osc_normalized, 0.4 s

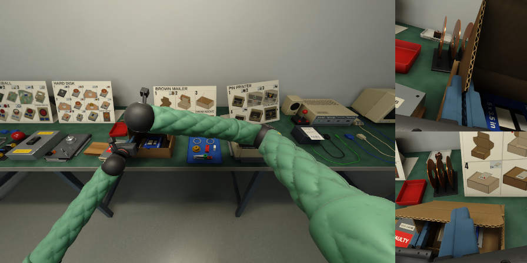R 644 217 288, 81 23 -53, 28 -96 2, 0. L 701 365 103, 99 2 -14, 2 -100 3, 2. Base. Head 0 40. Camera 145 5 626, 76 0 -65, 0 -100 0

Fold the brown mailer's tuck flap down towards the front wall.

[-0.059, 0.036, -0.375, -0.006, 0.061, 0.058, 1.00, -0.001, -0.001, 0.001, 0.000, 0.000, 0.000, 1.00, 0.000, 0.000, 0.000, 0.000, 0.000]
